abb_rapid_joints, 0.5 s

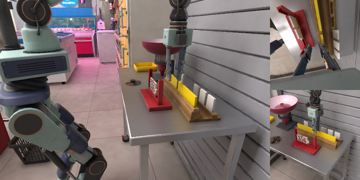R joints 10 46 -36 94 33 51 55, 463 -313 876, -1 0 -100, 91 -42 0, 30. Torso joints 350. Base. Camera -26 -778 1076, 50 78 -37, 84 -54 -1
MoveAbsJ [10.4,46.5,-36.4,93.6,33.1,51.3,55.1], vmax, fine, tool0;
g_MoveTo 29.8;
Set_torso [350.4];
Set_base [0.0,0.0,0.0];

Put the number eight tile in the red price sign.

MoveAbsJ [24.6,61.4,-34.8,63.6,33.5,64.1,56.9], vmax, fine, tool0;
Set_base [-0.1,0.1,0.0];
